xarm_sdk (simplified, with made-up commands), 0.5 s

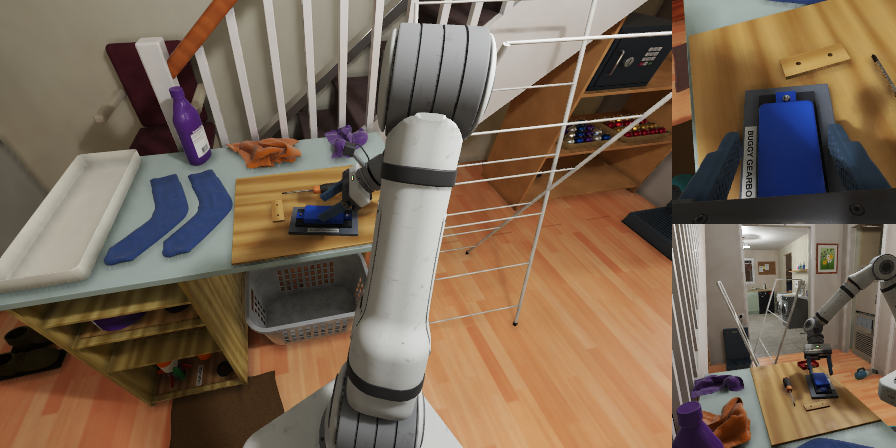R 489 -175 69, 42 64 -64, 83 -56 -1, 67. Camera -7 106 567, 60 -38 -70, -53 -85 0
arm.set_servo_cartesian([488.7, -174.9, 68.6, -179.0, -50.4, 55.5])
arm.set_gripper_position(521)

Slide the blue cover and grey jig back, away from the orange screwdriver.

arm.set_servo_cartesian([468.2, -206.7, 134.3, -179.0, -50.4, 55.4])
arm.set_gripper_position(683)
